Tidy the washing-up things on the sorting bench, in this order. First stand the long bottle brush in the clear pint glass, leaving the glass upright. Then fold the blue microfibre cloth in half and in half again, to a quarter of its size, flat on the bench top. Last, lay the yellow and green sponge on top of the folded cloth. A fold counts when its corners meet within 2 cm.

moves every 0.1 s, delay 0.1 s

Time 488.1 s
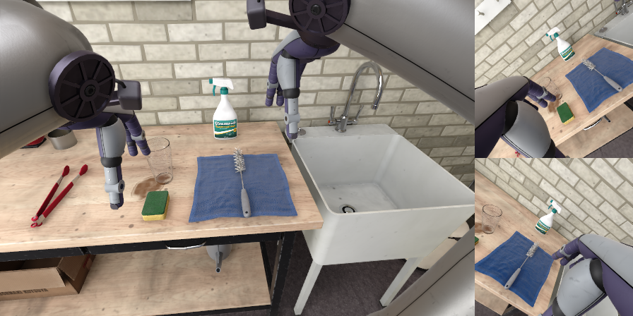C535 R521545347500600500490500599106t516488636i528615637m505616638r482616634 L457559322500600500510500401106t517512636i528385637m506384638r482384634

hold
R500503501500498500500t500506501i499494501m500494500r501494500
R499507503500496500500t500511501i499489501m500488500r501488500
R497514506500491500500t500511501i499487500m500488500r501488500
R496523509501485500500t500512500i499490500m500488500r501489500
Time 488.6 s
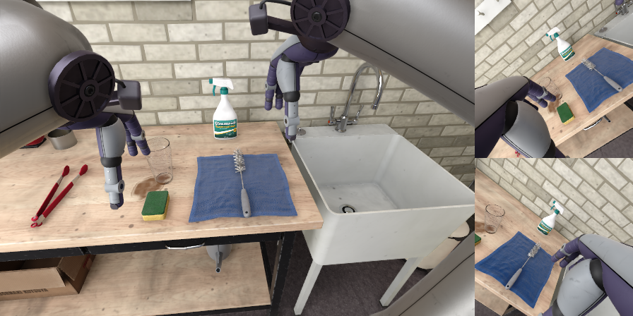C535 R520548348500600500485500599095t517496637i528606639m505608638r483607634 L457559322500600500510500401106t517512636i528385637m506384638r482384634

R495531512501481500500t500511500i499490500m500488500r501489500
R494536514501477499500t500511500i499489500m500488500r501489500
R493538516501475499500t500511500i499490500m500488500r501489500
R493539516501475500500t500510500i499490500m500488500r501488500
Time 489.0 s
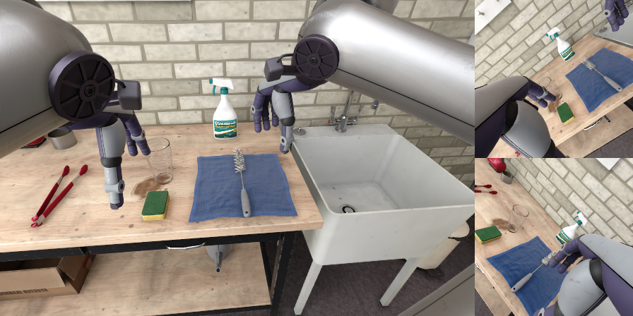C535 R518562353502600501455500589068t517509637i526593638m505593638r484594634 L457559322500600500510500401106t517512636i528385637m505384638r482384634

R493540516502475500500t500509500i500496500m500495500r500495500
R493539516502475500500t500502500i500495500m500495500r500495500
R493539516501475500500t500502500i500496500m500498500r500497500
R493540517501475500500t500499500i500498500m500499500
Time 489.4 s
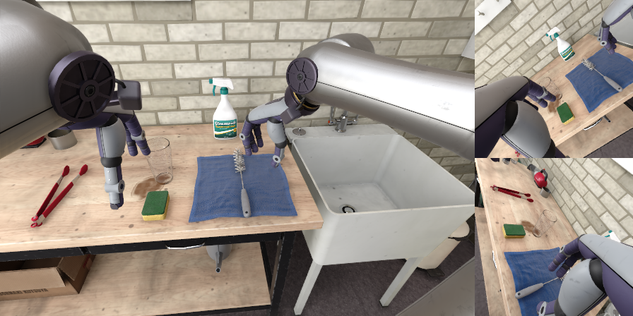C535 R515579360501600502425499566051t517518637i526586638m506584638r485585634 L457559322500600500510500401106t517512636i528385637m505384638r482384634

R493540517501475499500t500507499i500496499m500498499
R493539516501475499500t500502500i500499500m500499500
R493539516501475499500t500504500i500497500m500498500
R494539516501475499500t500499500i500501500m500501500
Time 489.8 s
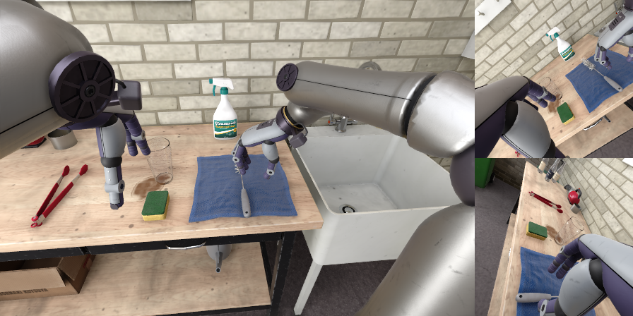C535 R512597368501600503406499534045t517521637i525582638m505582638r485583634 L457559322500600500510500401106t517512636i528385637m505384638r482384634

R494539516501477500500m500501500
R493539517501479500500i500501500
R493537517501483499500
R494532515501487499500
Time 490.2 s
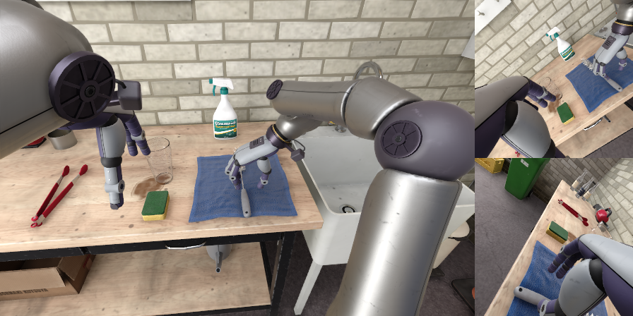C535 R508614375500600504400500501046t517520637i525583638m505583638r485583634 L457559322500600500510500401106t517512636i528385637m506384638r482384634

R495525511501491500500
R497517507501495500500
R499508504500498500500
hold
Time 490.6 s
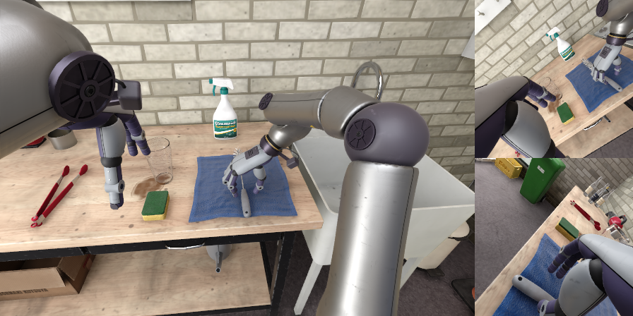C535 R507624379499600505401500489046t517520637i525583638m505583638r485583634 L457559322500600500510500401106t517512636i528385637m505384638r482384634

R500500500500500500500
hold
Ri500499500r500499500
R500503500t500505500i500495500m500495500r500495500
R500507501
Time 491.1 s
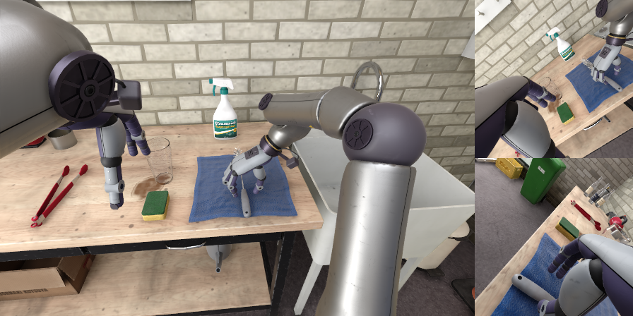C535 R507624379499600505401500489046t517520637i525582638m506583638r485583634 L457559322500600500510500401106t517512636i528385637m506384638r482384634

R501513501t500501500i500499500m500499500
R502519502t500507499i500495499m500499500
R502521502t500501500i500499500m500499500
R501520502t500504500i500496500
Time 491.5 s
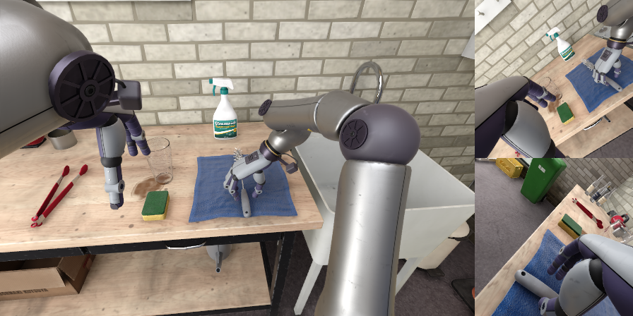C535 R507630380499600505401500489038t517524637i525578638m505580638r486578634 L457559322500600500510500401106t517512636i528385637m505384638r482384634

R500514501t501508498i500495499m500496499
R500508501t500499500i500501500m500499500
R500504500
Rm500502501
